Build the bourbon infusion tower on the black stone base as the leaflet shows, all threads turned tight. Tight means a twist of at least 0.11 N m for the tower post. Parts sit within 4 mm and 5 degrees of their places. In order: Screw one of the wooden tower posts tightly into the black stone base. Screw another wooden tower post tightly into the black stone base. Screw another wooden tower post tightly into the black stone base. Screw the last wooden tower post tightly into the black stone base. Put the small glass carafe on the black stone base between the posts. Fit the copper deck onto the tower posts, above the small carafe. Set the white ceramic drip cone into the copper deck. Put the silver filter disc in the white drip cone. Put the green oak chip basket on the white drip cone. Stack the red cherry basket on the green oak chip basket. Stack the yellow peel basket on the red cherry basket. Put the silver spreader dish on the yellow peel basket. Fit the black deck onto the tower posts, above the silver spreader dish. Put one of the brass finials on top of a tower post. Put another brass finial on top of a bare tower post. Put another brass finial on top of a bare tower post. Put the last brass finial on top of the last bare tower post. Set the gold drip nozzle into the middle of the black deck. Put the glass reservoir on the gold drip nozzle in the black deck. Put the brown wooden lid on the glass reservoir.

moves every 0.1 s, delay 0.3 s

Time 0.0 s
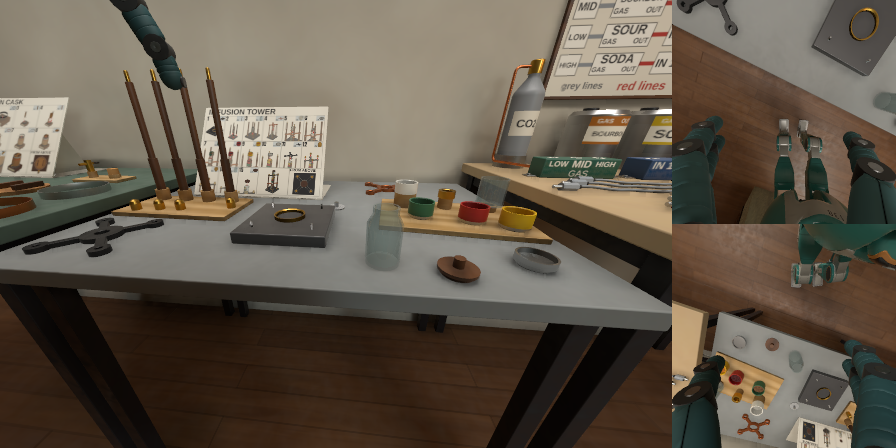C523 R535465293500600499404499471126t500425646i512574647m488574647e605409264 L440487306500600500595500530126t500575645i512426647m488426647e382448264 E483523

hold
R500497499e499495495 L500497500
R500490499e496483487 L500489500501500500500e502497501
R500481498501500500500e493470480 L500480499e503492500
R500475498e491463476 L500474498501500500500e505485498
R500472498501500500500e490462476 L501470499e506480497
R500474499e491465479 L500473499e506479496
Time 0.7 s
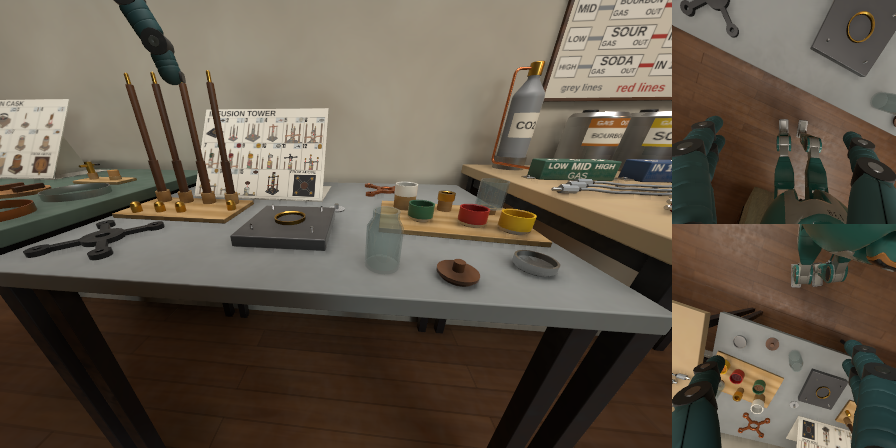C523 R536464292499600499404499471126t500425646i512574647m488574647e604407261 L440486305500600500595500530126t500575645i512426647m488426647e382448264 E483523

R501477499501500501500e493469485 L500477500501500501500e505478494
R501481499e497472490 L500481500e505479492
R500479499e498473494 L500479499e506477490
R500480500e497475498 L500481499e507477489
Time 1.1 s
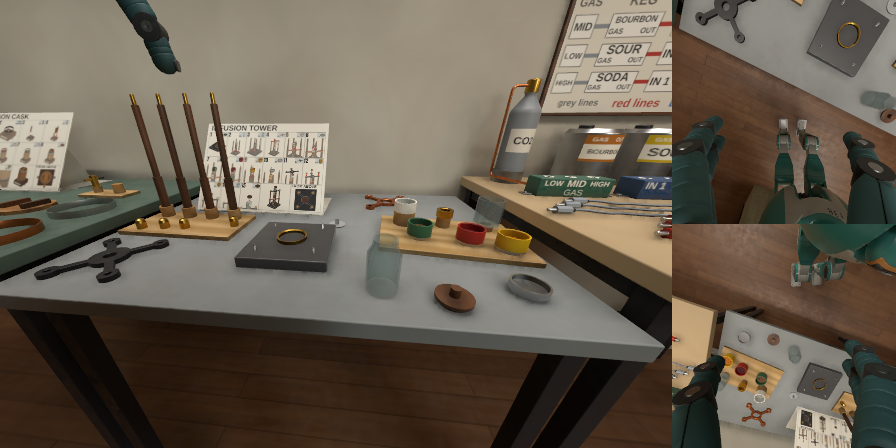C523 R536464290499600502404500471126t500425646i512574647m488574647e601404250 L441485303500600502596500530126t500575645i512426647m488426647e385453261 E483523

R500482501e498477500 L500484500499500500500e509479489
R500488503499500500500e495478501 L500491502498500499500e510483488
R499497504498500499500e493484503 L500501502498500499500e508492491
R499503504498500499500 L499507502
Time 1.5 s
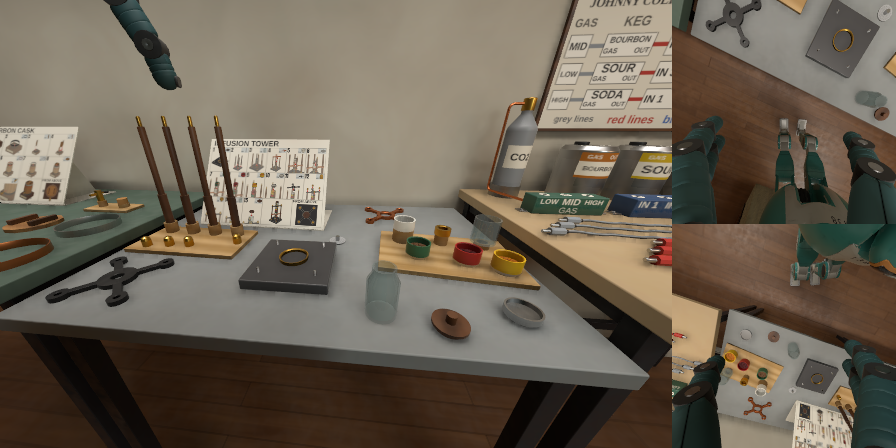C523 R537467289499600502404499471126t500425646i512574647m488574647e600405246 L441488302499600502595500530126t500575645i512426647m488426647e388455256 E483523

L499506501499500500500
hold
hold
hold
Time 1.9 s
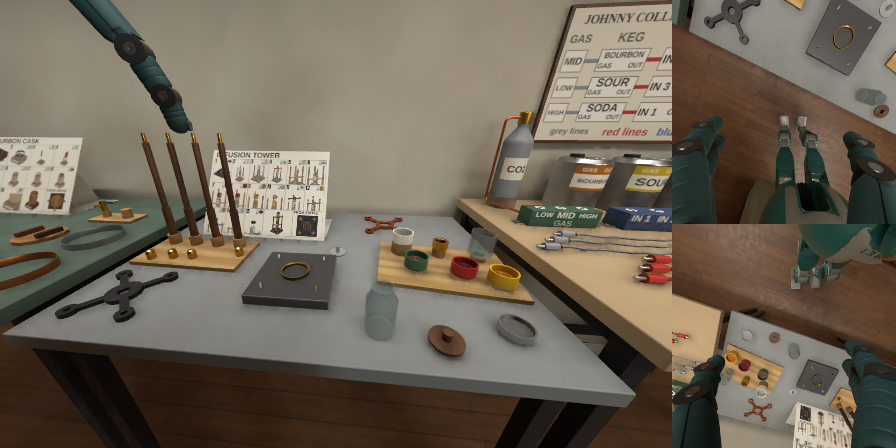C523 R536474290500600499404500471126t500425646i512574647m488574647e597405247 L441496303500600499596500530126t500575645i512426647m488426647e392459252 E483523

B501501499
B504504495
B508508491
B512513486
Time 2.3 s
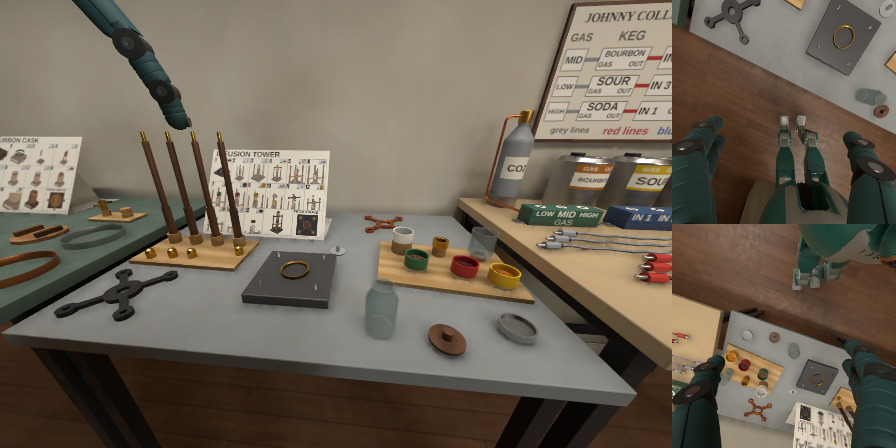C523 R536473290500600499404500471126t500425646i512574647m488574647e597405247 L441495303500600499596500530126t500575645i512426647m488426647e391458253 E483523

B516517481
B520521477
B523524473
B526527470
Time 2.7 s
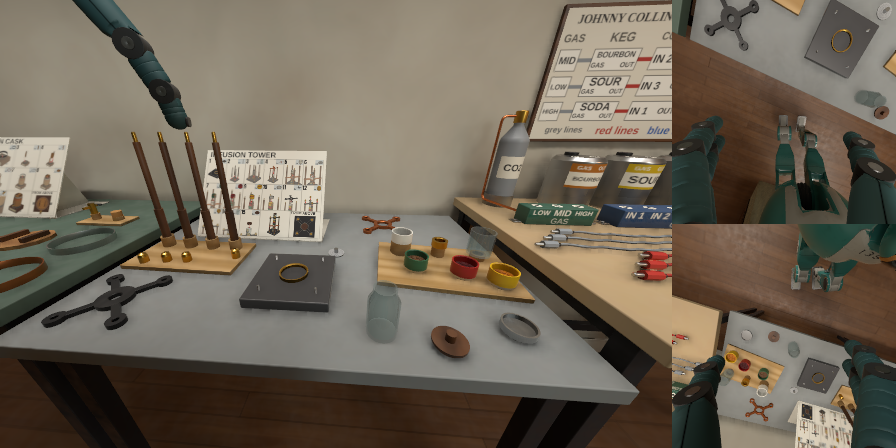C523 R536473290500600499404499471126t500425646i512574647m488574647e598405247 L441495303500600500596500530126t500575645i512426647m488426647e392458251 E483523

B529529467
B532532464
B534534462
B535535460
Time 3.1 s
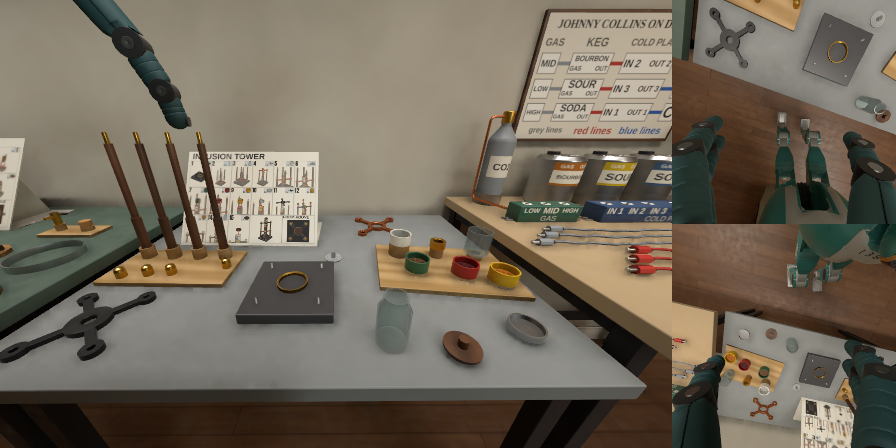C523 R536473290500600500404500471126t500425646i512574647m488574647e599405247 L441495303500600500596500530126t500575645i512426647m488426647e393458250 E483523

B536536459
B537536458
B537536458
B536536459
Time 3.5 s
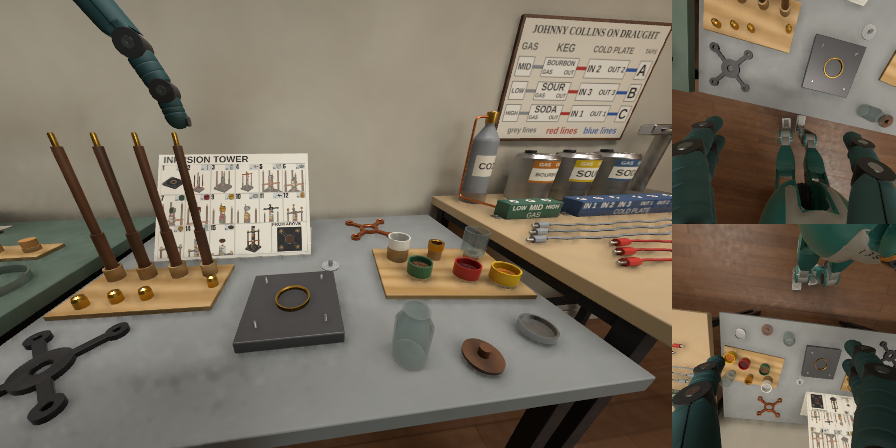C523 R536473290500600500404500471126t500425646i512574647m488574647e600405247 L441495303500600500596500530126t500575645i512426647m488426647e393458250 E483523

B535536460
B534535461
B533533463
B531530465
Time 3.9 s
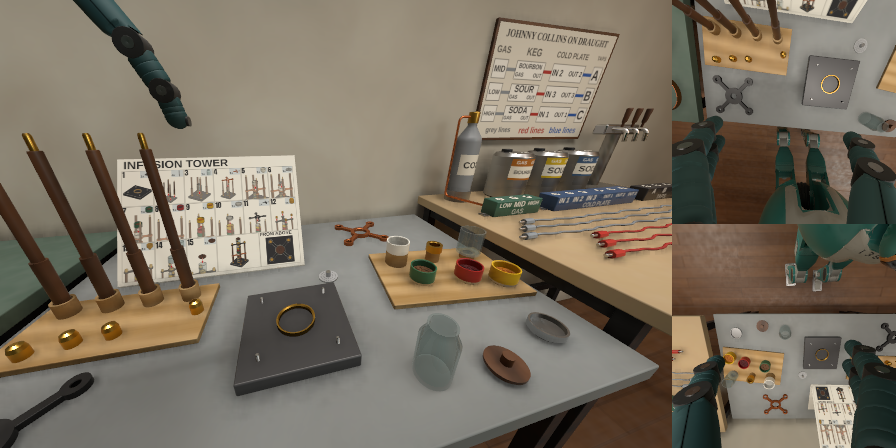C523 R536473290500600500404500471126t500425646i512574647m488574647e600405247 L441495303500600499596500530126t500575645i512426647m488426647e393458250 E483523

B528527468
B524525472
B521522476
B517518480
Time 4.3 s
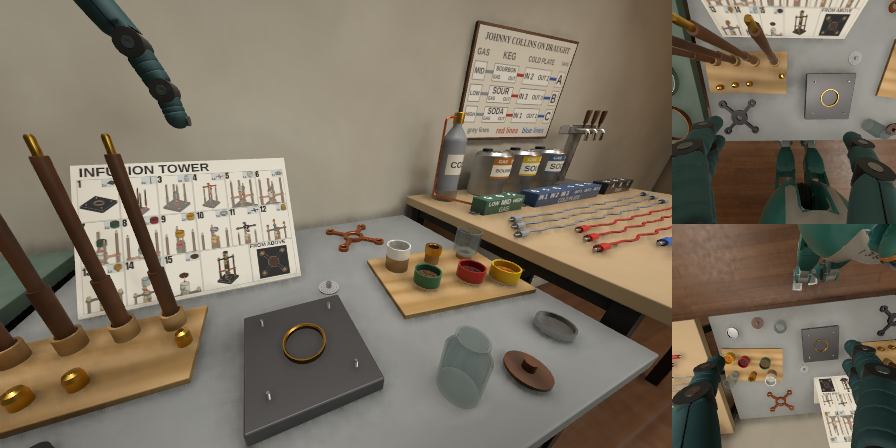C523 R536473290500600500404500471126t500425646i512574647m488574647e599405247 L441495303500600500596500530126t500575645i512426647m488426647e393458250 E483523

B513514484
B510510488
B506506493
hold
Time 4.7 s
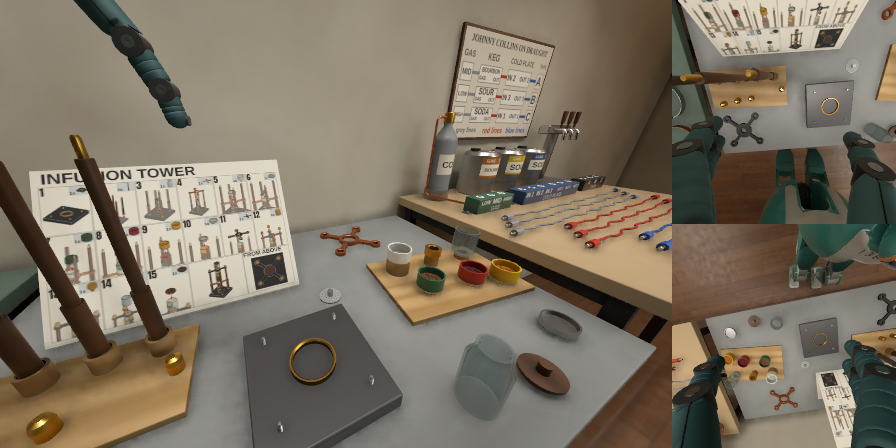C523 R536473290500600500404500471126t500425646i512574647m488574647e599405247 L441495303500600500596500530126t500575645i512426647m488426647e392458251 E483523

hold
hold
hold
hold
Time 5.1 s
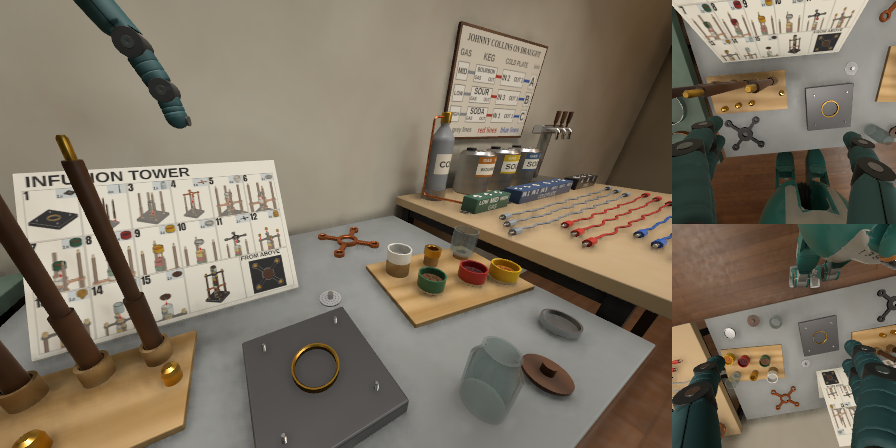C523 R536473290500600499404500471126t500425646i512574647m488574647e598405246 L441495303500600500596500530126t500575645i512426647m488426647e392458252 E483523

hold
L500500500
hold
hold
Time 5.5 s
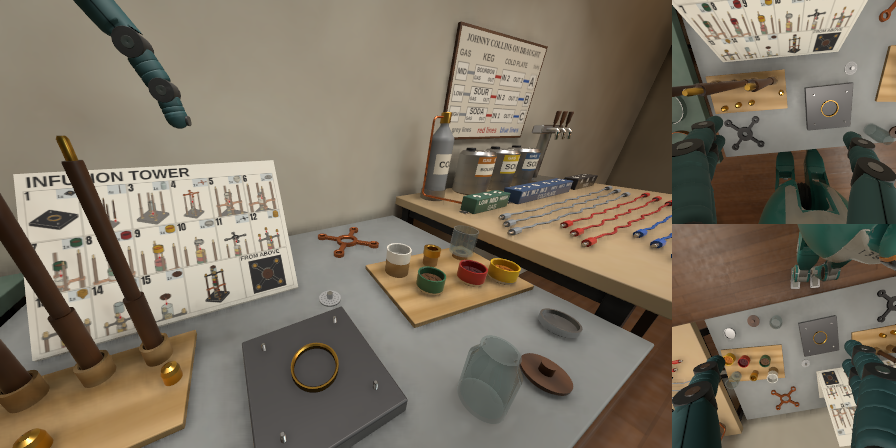C523 R536473290500600500404500471126t500425646i512574647m488574647e598405247 L441495303500600500596500530126t500575645i512426647m488426647e391458252 E483523

hold
L497497501500494500500t500494500i500506500m500506500e499492498
L495493503500487500500t500488500i500512500m500512500e498483495
L493490504500478500500t500488500i500512500m500512500e499475493
L491490504500471500500t500490500i500511500m500511500e499479493
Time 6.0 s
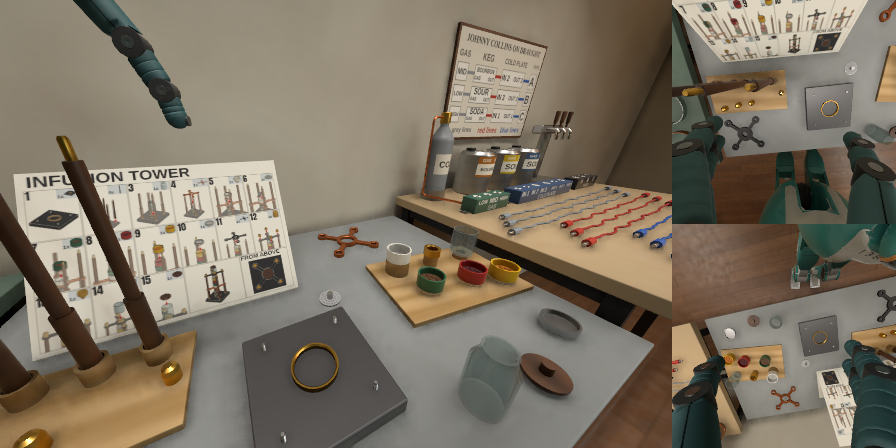C523 R536473290500600500404500471126t500425646i512574647m488574647e598405247 L441495303500600500596500530126t500575645i512426647m488426647e391458252 E483523

L490490505501468500500t500493500i500511500m500511500
L490492506500466500500t500495500i500511500m500511500
L491493507500465500500t500495500i500511500m500511500
L492494507500465500500t500494500i500511500m500511500
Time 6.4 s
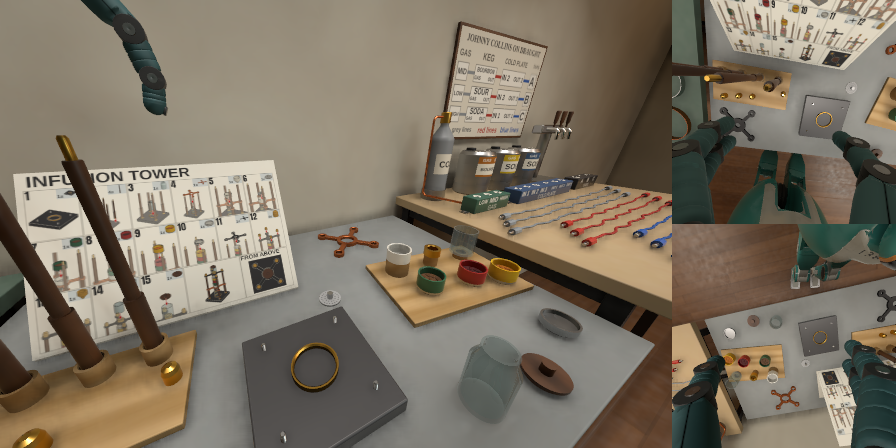C523 R536473289500600500404500471126t500425646i512574647m488574647e598405246 L438491304500600500582500557105t500562646i512440647m488440647e391450250 E483523

L492496507500465501500t500492500i500511500m500511500
L491498508500465501500t500491500i500511500m500511500
L491501509501465500500t500491500i500512500m500512500
L491504508501465500500t500491500i500512500m500512500
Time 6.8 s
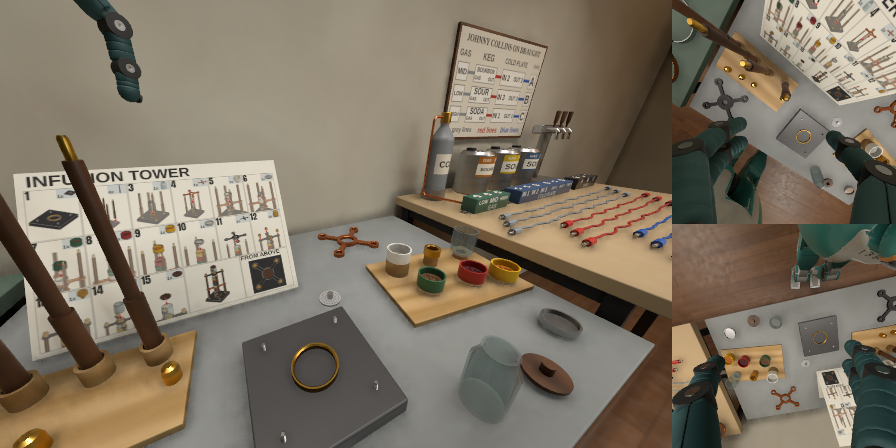C523 R536473290500600500404500471126t500425646i512574647m488574647e598405247 L434488307501600500543500590084t500555646i512453647m488453647e391447249 E483523

L491508507500467500500t500492500i500512500m500512500
L493510506500469500500t500491500i500511500m500511500
L496511504500475500500t500489500i500506500m500506500
L499510502500483500500t500488500i500504500m500504500
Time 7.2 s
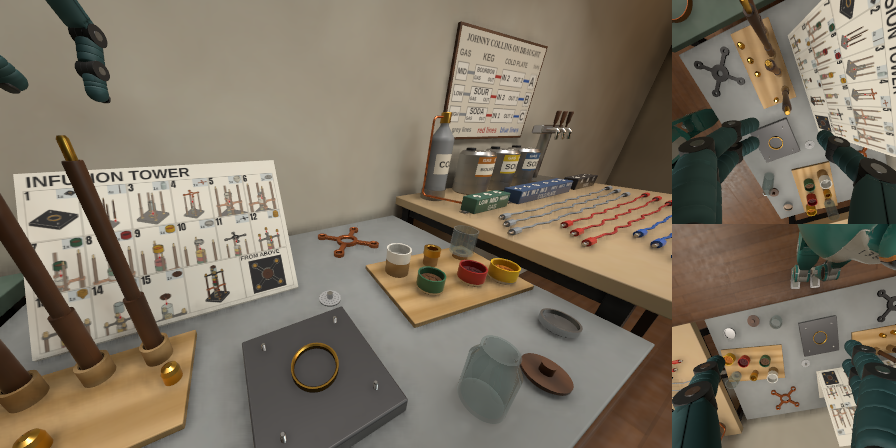C523 R536473290500600500404500471126t500425646i512574647m488574647e598405247 L430489310500600500491500600060t500544646i512467647m488467647e392447249 E483523

L500506500500491500500t500487500
Lt500494498i500506498m500506498
Lt500496500i500501500m500501500
Lt500498500
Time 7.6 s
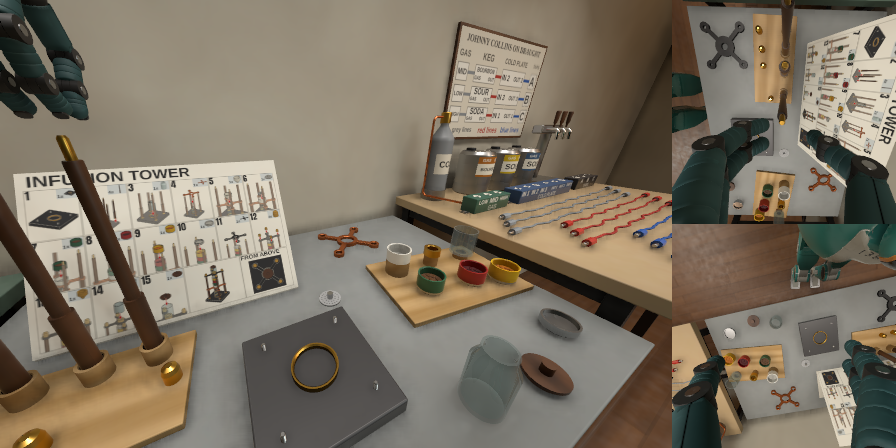C523 R536473290500600500404500471126t500425646i512574647m488574647e598405247 L428493312500600500456500590038t500532646i512476647m488476647e391448250 E483523

L500501500
L500507500i500499500m500499500
L499515500
L499524499500500501500
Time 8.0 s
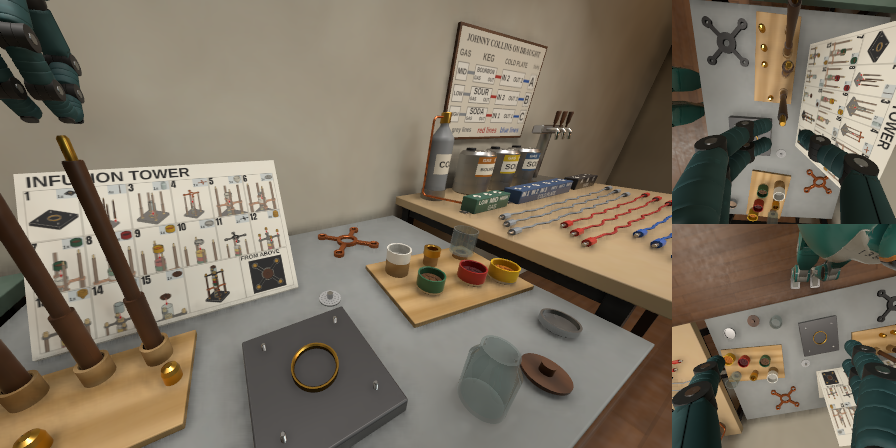C523 R536473290500600500404500471126t500425646i512574647m488574647e598405247 L428493312500600500453500588028t500524646i512479647m488479647e391448250 E483523

L499529499
L499531499e496511499
L499530500
L500525500
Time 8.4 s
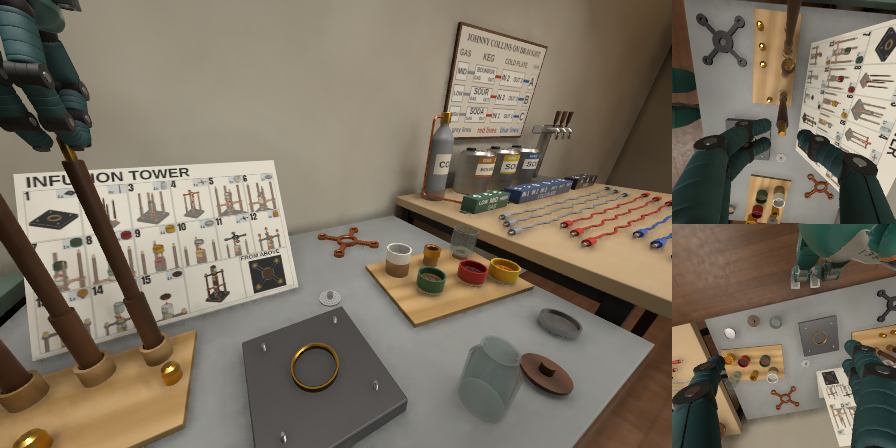C523 R536473290500600500404500471126t500425646i512574647m488574647e598405247 L428501312499600500453500588028t500523646i512478647m488478647e390451250 E483523

L501520500
L500510500
L500503500
hold
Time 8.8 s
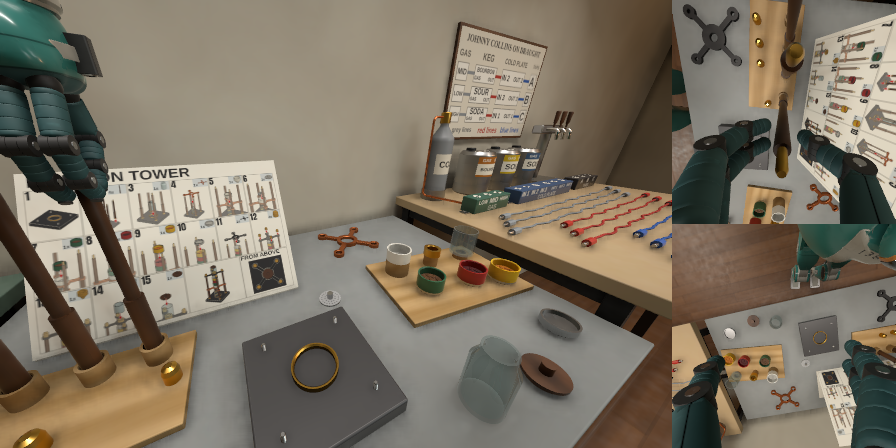C523 R536473290500600500404500471126t500425646i512574647m488574647e598405247 L428513312499600500453500588028t500523646i512478647m488478647e389456250 E483523

hold
Lt500494500i500505500m500505500
hold
Lt500494500i500505500m500505500
Lt500494500i500505500m500505500
Lt500494500i500505500m500505500
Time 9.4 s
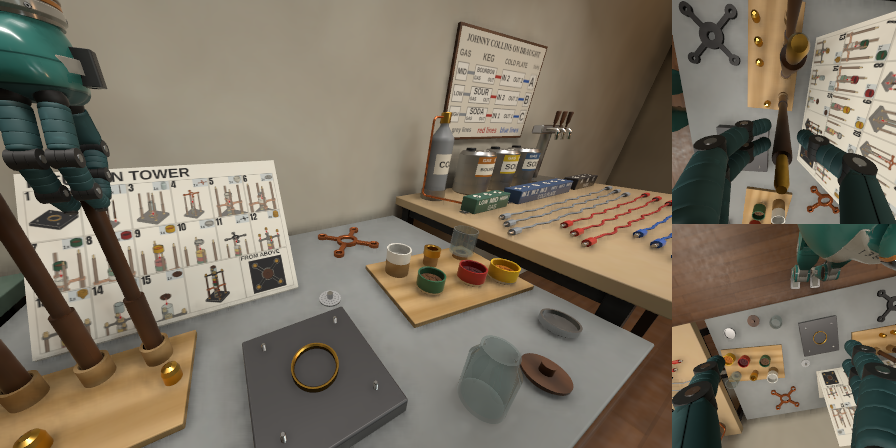C523 R536473290500600500404500471126t500425646i512574647m488574647e598405247 L428515312499600500453500588026t500522646i512479647m488479647e389457250 E483523

Lt500495500i500505500m500505500
Li500505500m500505500
Lt500492496i500507497m500505498
Lt500484492i500512494m500510495
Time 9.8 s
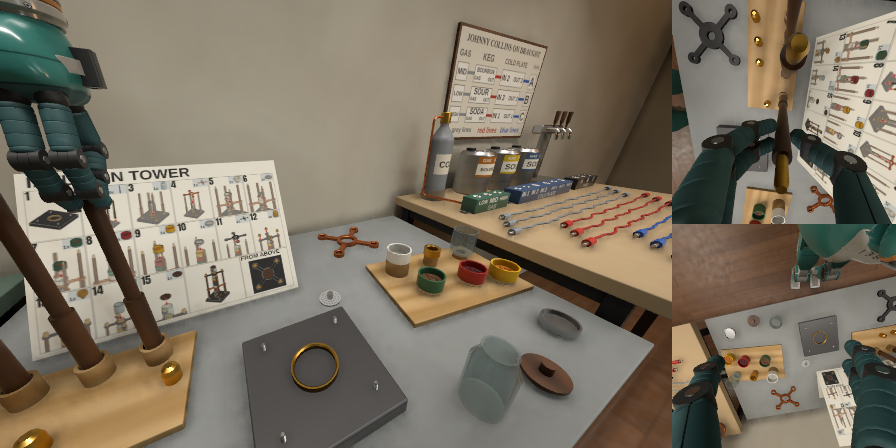C523 R536473290500600500404500471126t500425646i512574647m488574647e598405247 L428515312499600500453500588012t500514646i512485647m488485647e389457250 E483523

Lt500483491i500513494m500510495
Lt500485493i500515494
Lt500485492i500517493m500505498
Lt500487494i500516494m500499501
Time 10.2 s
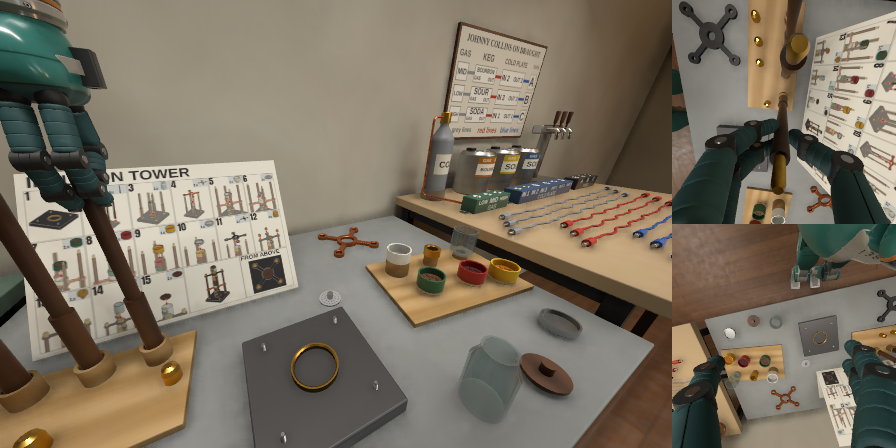C523 R536473290500600500404500471126t500425646i512574647m488574647e598405247 L428515312499600500453500588004t500511645i512486647m488492645e389457250 E483523

Lt500488494
Lm500498501
R503497499 L500495500t500488495
R508492498e511506501 L500487500
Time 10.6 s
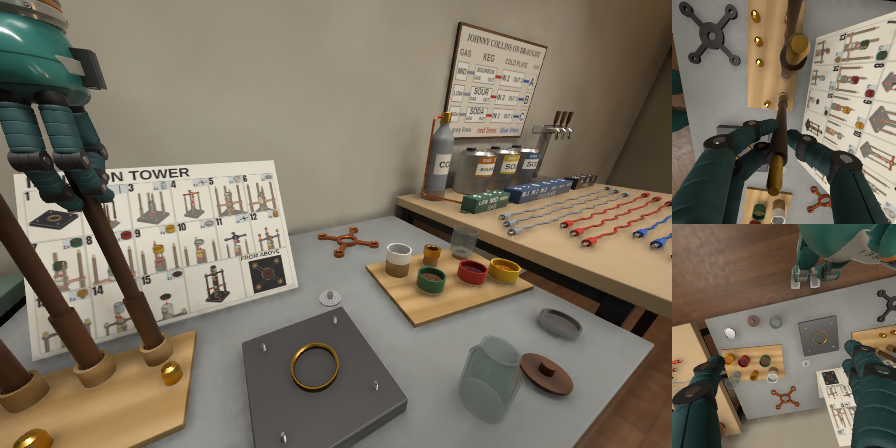C523 R536473290500600500404500471126t500425646i512574647m488574647e598405247 L428515312499600500453500588001t500509644i512486647m488497643e389457250 E483523

R517491497e520512499 L501478500500500499500
R530495495e530518495 L504470500
R536503493e536525496 L513471499499498500500t500487493i500518492m500501500
R535511492e538531499 L527471498500494500500t500485492i500520491m500502499
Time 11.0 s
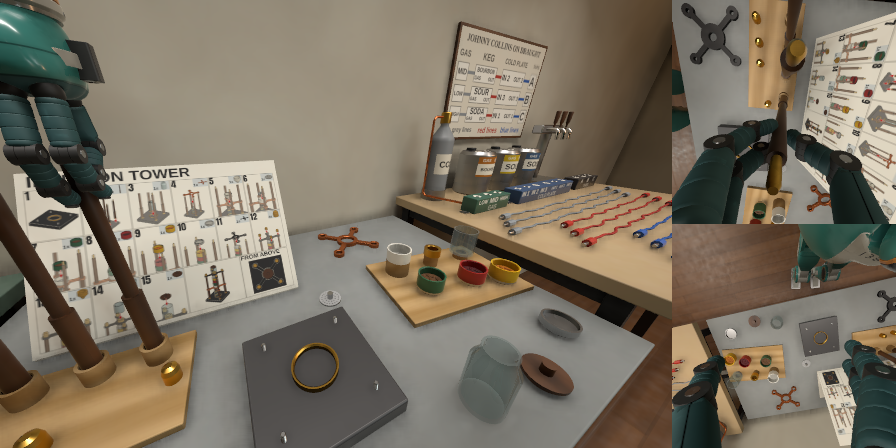C523 R538471289500600500404500471126t500425646i512574647m488574647e600407246 L428513312499600500453500588001t500509645i512485647m488496643e389456250 E483523

R529519493500500499500 L541479496499490499500
R519518495 L550482495499487499500t500484492i500522490m500503499
R510511497 L555484494500484499500m500502500
R504504498 L556485493500482499500
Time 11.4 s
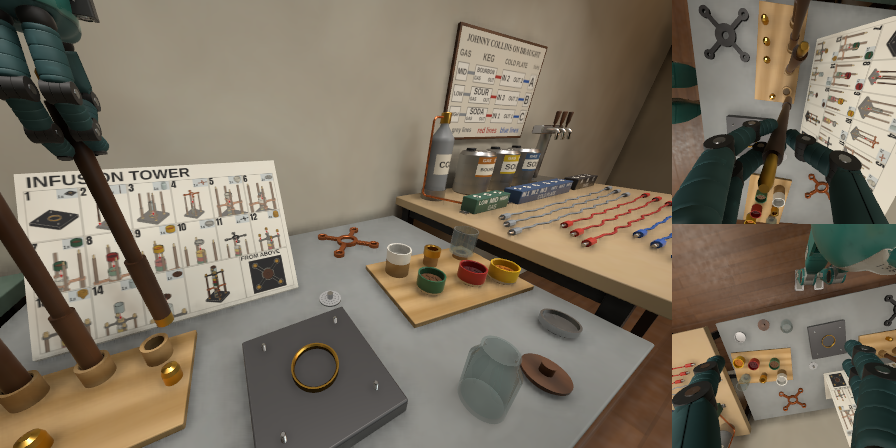C523 R551472286499600500404499471126t500425646i512574647m488574647e615417245 L434500311500600499450501586001t500508644i512485647m488496643e392450251 E483523

R501501499 L556487492499480499500
L557490491499479499500
L557494490500480499500
L557497489500480499500
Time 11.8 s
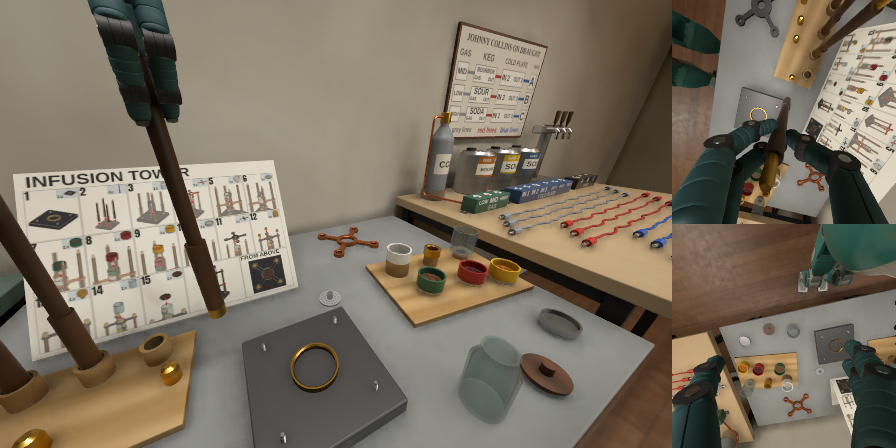C523 R557477285500600500404500471126t500425646i512574647m488574647e622425247 L457493309502600499431502573000t500508644i512485647m488496644e403445258 E483523

L557500488500481499500
L557502488500482499500
L551507489500485498500
L541515491500488498500
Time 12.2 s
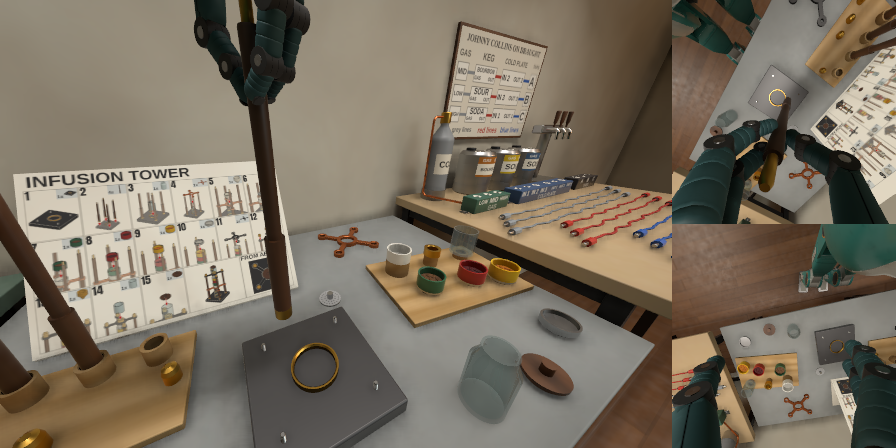C523 R557477285500600500404500471126t500425646i512574647m488574647e622425247 L481490304503600499413503549000t500508644i512485647m488496644e419441264 E483523

L527520494500492499500
L514523497500496499500
L505520499500498499500t500485492i500523489m500501500
L500514500
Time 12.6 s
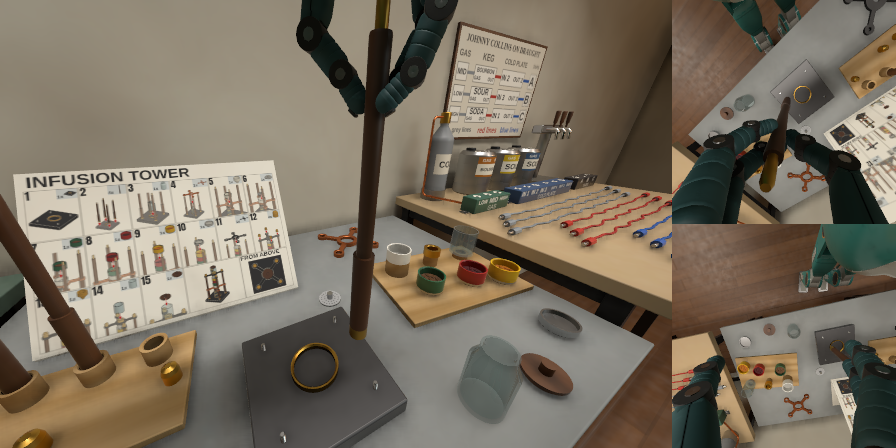C523 R557477285500600500404500471126t500425646i512574647m488574647e621425247 L503494300505600499404505528000t500508644i512485647m488496644e434440268 E483523

L500509500
L500508500
L500507500
L500507500
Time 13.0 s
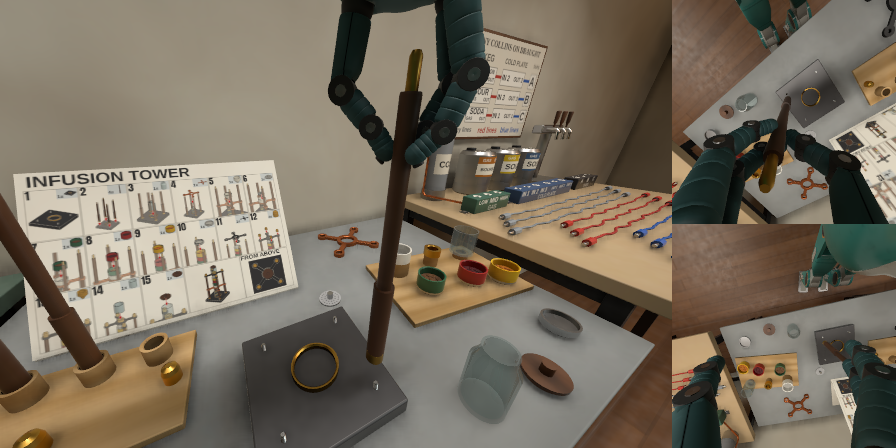C523 R557477285500600500404500471126t500425646i512574647m488574647e622425247 L507502299505600499403505523000t500508644i512485647m488496644e436444270 E483523

L500506500
Lm500499500
hold
hold
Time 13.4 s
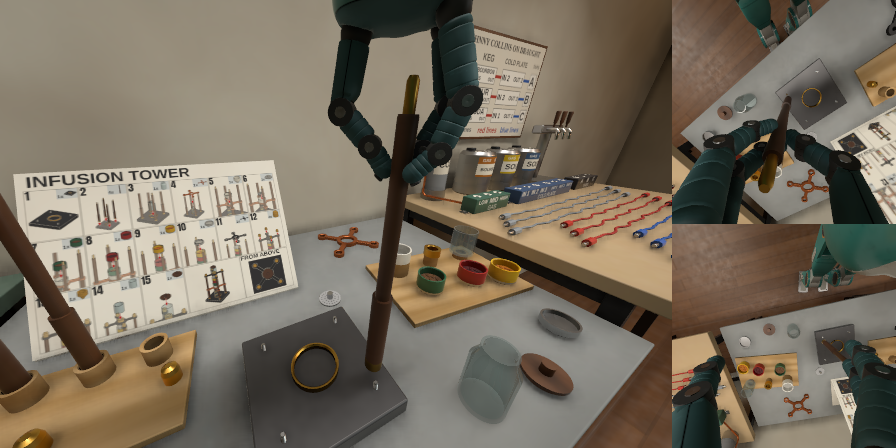C523 R557477285500600500404500471126t500425646i512574647m488574647e622425247 L507505299505600499403505523000t500508644i512485647m488496644e436446270 E483523

L500500500499500500500
L499500500498500499500
L499501499498500499500
L499501499498500499500t500485493i500524488
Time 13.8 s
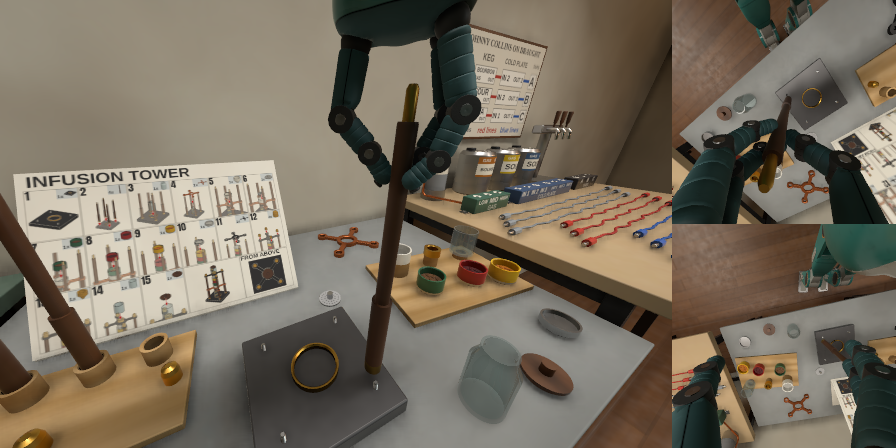C523 R557477285500600500404500471126t500425646i512574647m488574647e622425247 L507506299505600499403505524000t500508644i512485647m488496644e436446270 E483523

L500501499497500499500
L500501499
L500501500
L499501500
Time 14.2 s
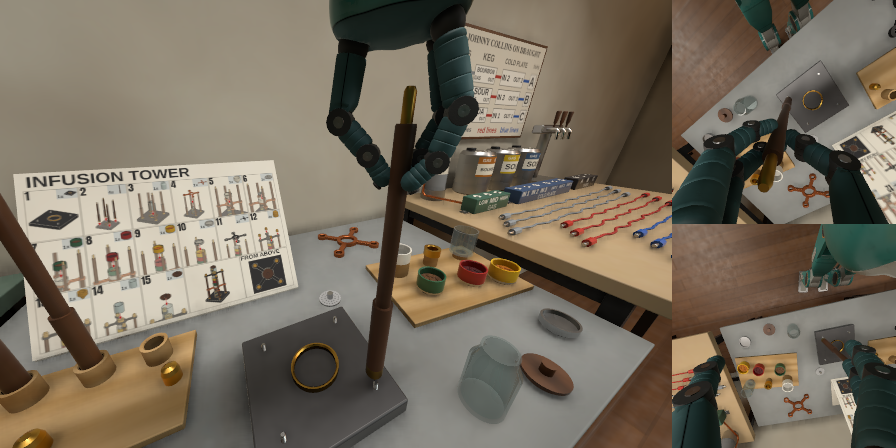C523 R557477285500600500404500471126t500425646i512574647m488574647e622425247 L506507299506600497403507523000t500508644i512485647m488496644e436447270 E483523

L499502500
hold
L500501500
hold
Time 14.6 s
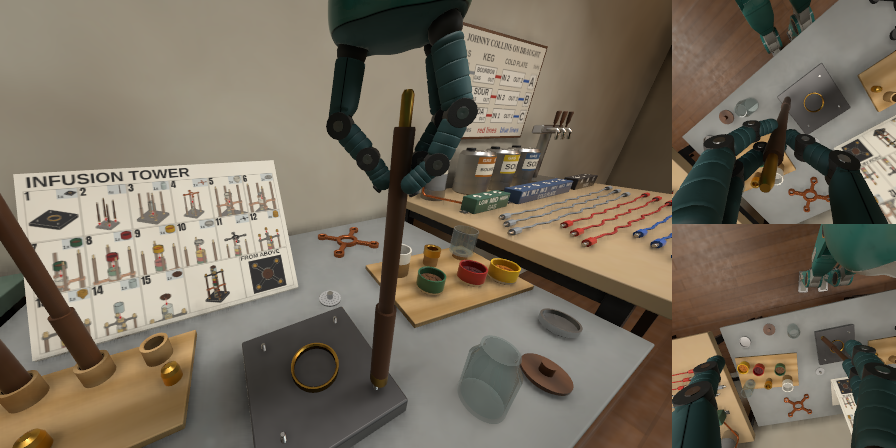C523 R557477285500600500404500471126t500425646i512574647m488574647e622425247 L506507299507600495403508523000t500508645i512485647m488496644e436448271 E483523

hold
Li500525487m500499501
hold
L499500500
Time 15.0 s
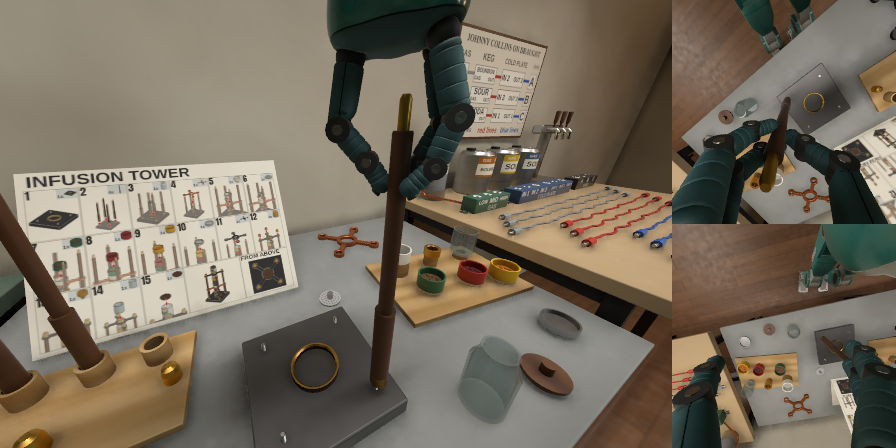C523 R557477285500600500404500471126t500425646i512574647m488574647e622425247 L506508299507600495403508523000t500508645i512485647m488496644e435448271 E483523

L497501500
hold
L499502500
L500504499
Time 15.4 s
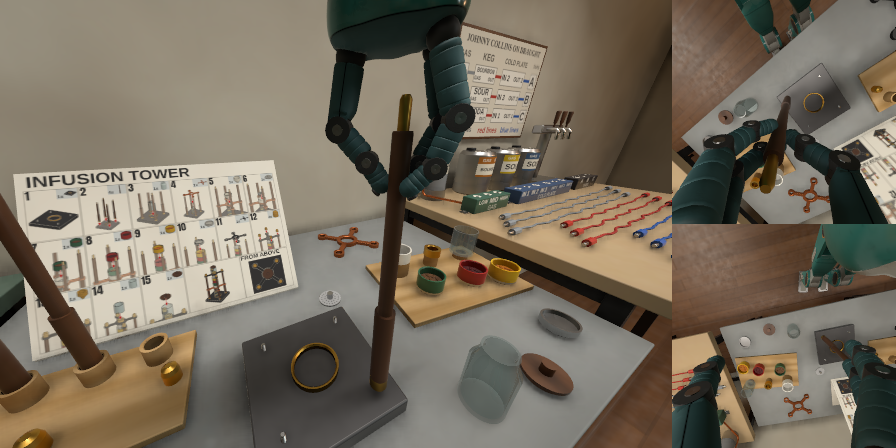C523 R557477285500600500404500471126t500425646i512574647m488574647e622425247 L506508299507600495403508523000t500508645i512485647m488496644e435448271 E483523

L500505499
L500505500
L501505500
L501506500
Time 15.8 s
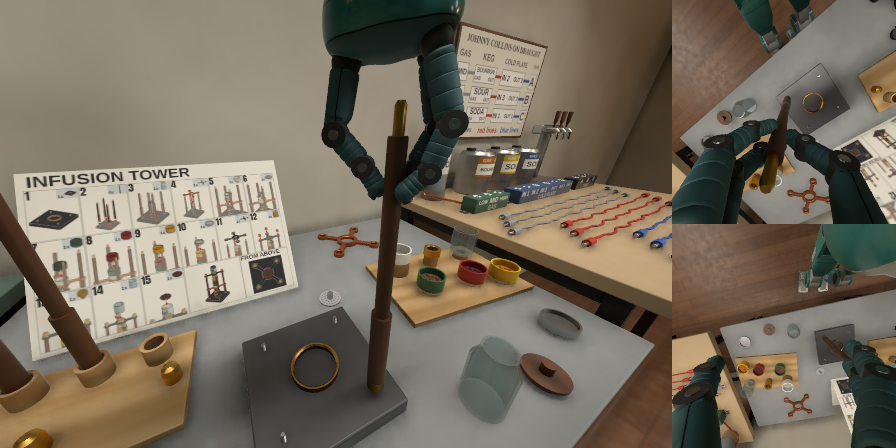C523 R557477285500600500404500471126t500425646i512574647m488574647e622425247 L505509299507600495403508523000t500508645i512485647m488496644e435449271 E483523

L500504500m500498501
L499499499
hold
hold
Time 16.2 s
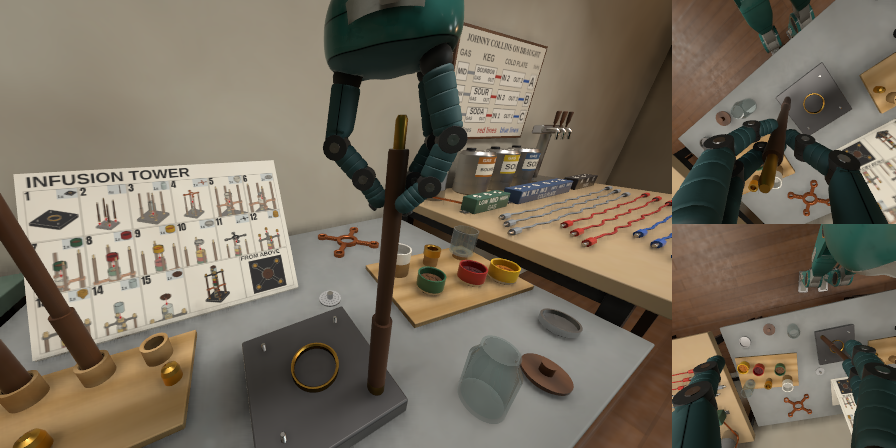C523 R557477285500600500404500471126t500425646i512574647m488574647e622425247 L506511299507600495403508523000t500508644i512485647m488496644e435450271 E483523

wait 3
L500500498500507501500t500487493i500522489m500498501
L502500497501515502500t500489494i500521490m500497502
L502500497502526502500t500490495i500520491m500496502
L502500497502536502500i500519492
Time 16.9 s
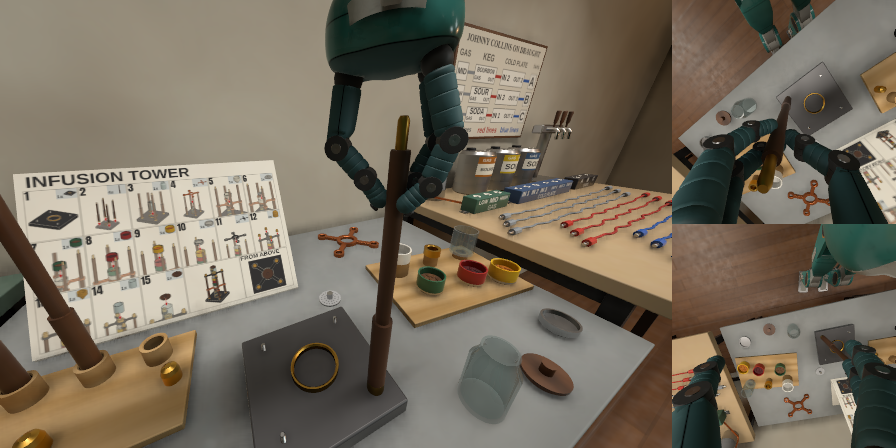C523 R557477285500600500404500471126t500425646i512574647m488574647e621425247 L506511299507600495403508523000t500508644i512485647m488495644e435450271 E483523

L502500497502547502500t500490496m500495502
L501500498503555501500
L500500498503559500500i500519491
L500500498503560500500t500490495
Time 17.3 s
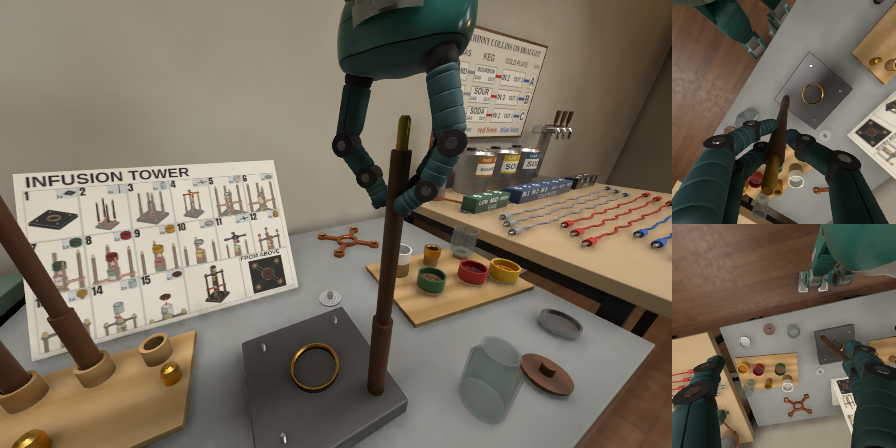C523 R557477285500600499404500471126t500425646i512574647m488574647e622425247 L507511299503600496417505556001t500509645i512485647m488496645e437450271 E483523

L500501498502559500500i500519492
L499500498501559501500i500517493
L499500498500559501500
L499501499500560501500
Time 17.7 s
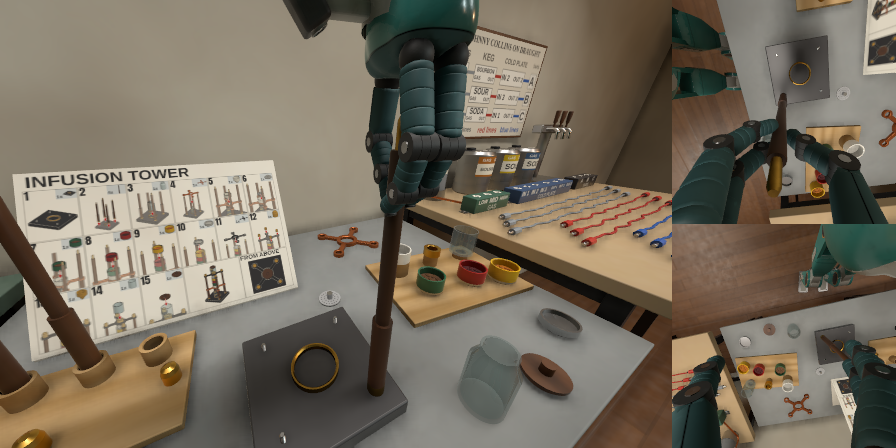C523 R557477285500600499404500471126t500425646i512574647m488574647e621425247 L508511299501600499486501599001t500509645i512486646m488496645e438453272 E483523

L498500499500559500500
L498500499500559500500
L497500499500559500500
L497500499501559500500
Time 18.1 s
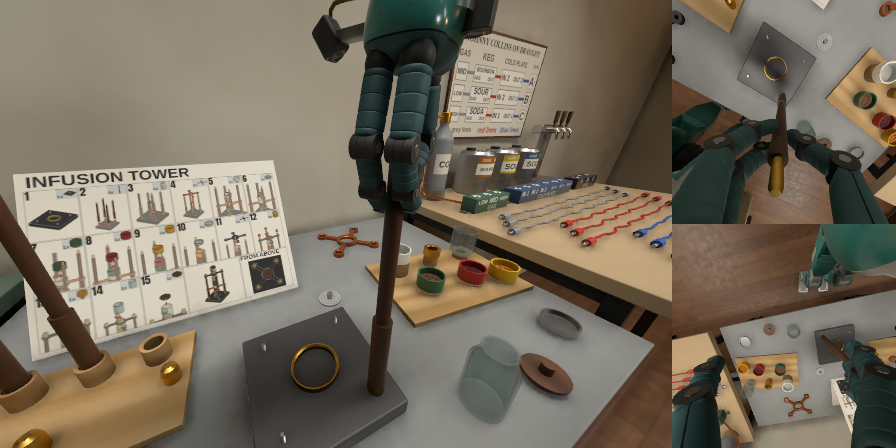C523 R557477285500600500404500471126t500425646i512574647m488574647e621425247 L509511299500600500567500574001t500509645i512486646m488496645e439455272 E483523

L497500500501560500500
L497500500500560500500
L498500501500559500500
L498500501501559500500
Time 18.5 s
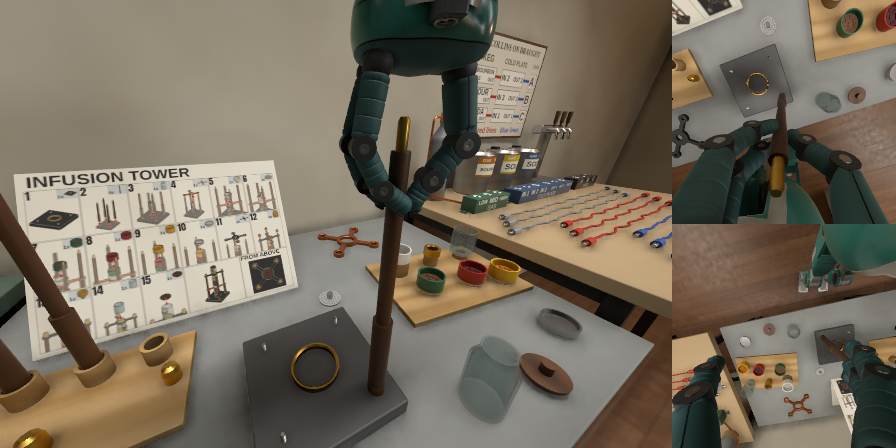C523 R557477285500600500404500471126t500425646i512574647m488574647e621425247 L509511297501600500600499497001t500510645i512486646m488496645e439457273 E483523

L498500501501559500500
L498500501500559500500
L498500501500559500500
L499500501500559500500
